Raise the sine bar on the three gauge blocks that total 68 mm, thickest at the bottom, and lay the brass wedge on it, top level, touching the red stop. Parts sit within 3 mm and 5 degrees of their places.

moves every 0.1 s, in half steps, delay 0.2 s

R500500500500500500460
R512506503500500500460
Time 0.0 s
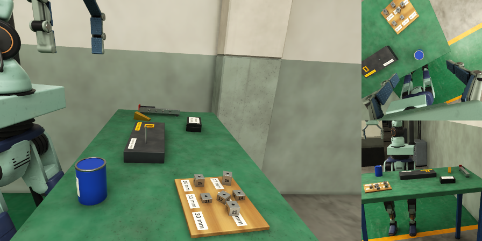C517 R453502359500600501483501401138e387408411

R531516508500500500460
R556528515500500500460
R576538518500502500460
R587546522500502500460
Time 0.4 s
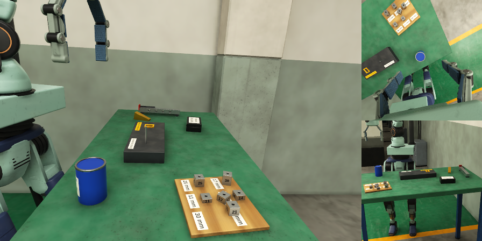C517 R457504360500600501483501401112e392409414

R593548523498500499460
R595548524498502499470e587546524
R597548526e584550519
R598550527e575552512
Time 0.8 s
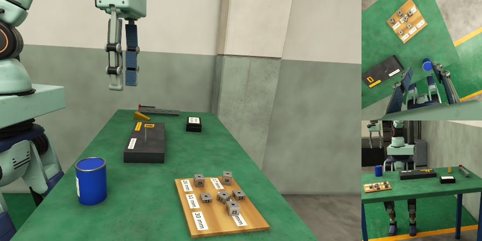C517 R476514365499600500482500402054e412417421

R595546524e569552506
R595546524499502496500e565556503
R597548524e562560500
R597548526499502498500
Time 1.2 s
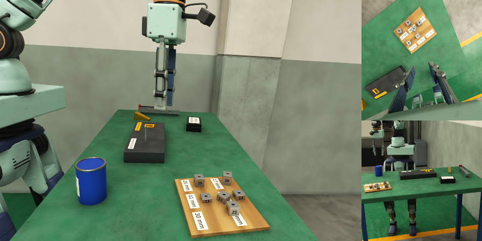C517 R497525371499600500481500402046e430429424

R597548526
R597552526
R591560523
R582570520499502496500
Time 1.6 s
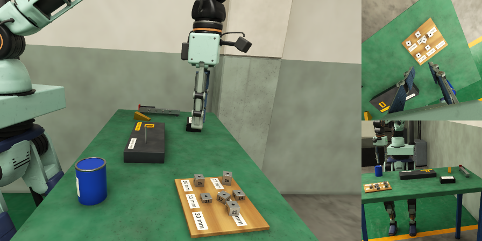C517 R518536377499600500480500402046e444444423

R570578517
R554584515
R533582507e526564497
R518566503e516546500
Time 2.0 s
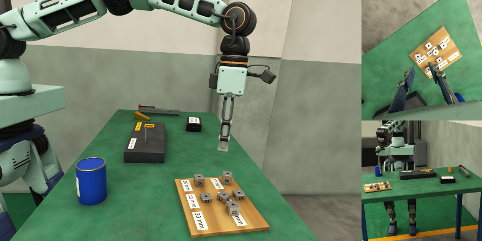C517 R534552382499600500479500402046e456462419

R508542502
R502522501
R500508500
R500500500500500500500
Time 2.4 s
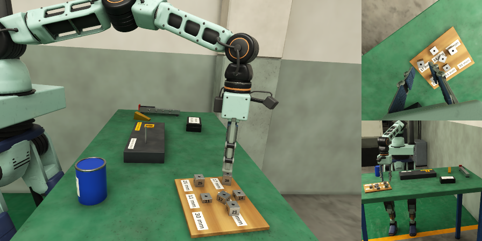C517 R537565383500600500479500402046e460473417

R500498500
hold
R502510501
R506524502
